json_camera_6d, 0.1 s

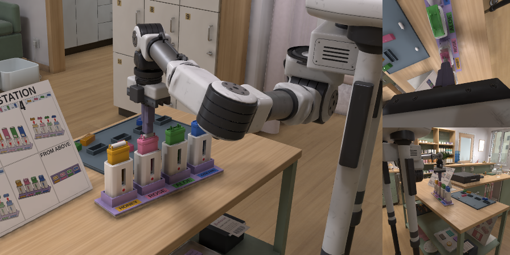R -107 0 1314, -5 92 39, 67 32 -67, 0. Base. Camera 702, 5 -92 -39
{"arm": {"position": [-0.107, 0.000, 1.314], "rotation": [0.737, -0.232, 0.635, 0.674, 0.319, -0.666], "gripper": 0.000}, "base": [0.000, 0.000, 0.000]}

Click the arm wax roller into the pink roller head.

{"arm": {"position": [-0.107, 0.004, 1.315], "rotation": [0.737, -0.232, 0.635, 0.674, 0.318, -0.666], "gripper": 0.000}, "base": [0.000, 0.000, 0.000]}
